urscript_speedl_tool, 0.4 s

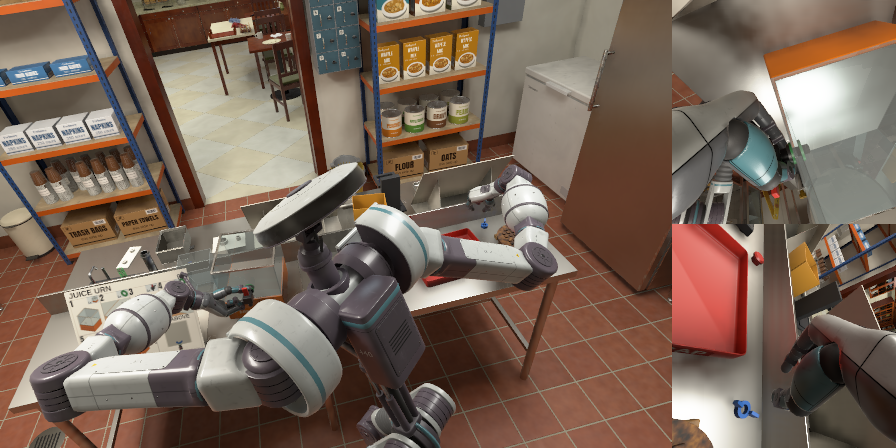R 497 1073 1414, 12 91 40, -95 -2 32, 16, tips 22 33 153, 23 83 155, 9 55 93. L -438 1041 988, 92 1 39, -1 -100 4, 9, tips 22 -37 153, 24 -77 154, 9 -56 79. Base. Camera 1191, -7 61 79, 99 11 0

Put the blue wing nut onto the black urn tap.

speedl(in_tool([-0.025, -0.075, 0.045, 0.00, 0.00, 0.00]), a=5) # right
rq_move(221) # right
set_thumb([0.000, 0.000, 0.000]) # right
set_index([0.000, 0.000, 0.000]) # right
set_middle([0.000, 0.000, 0.000]) # right
speedl(in_tool([0.000, 0.000, 0.000, 0.00, 0.00, 0.00]), a=5) # left
rq_move(255) # left
set_thumb([0.000, 0.000, 0.000]) # left
set_index([0.000, 0.000, 0.000]) # left
set_middle([0.000, 0.000, 0.000]) # left
set_base([0.000, 0.000, 0.000])
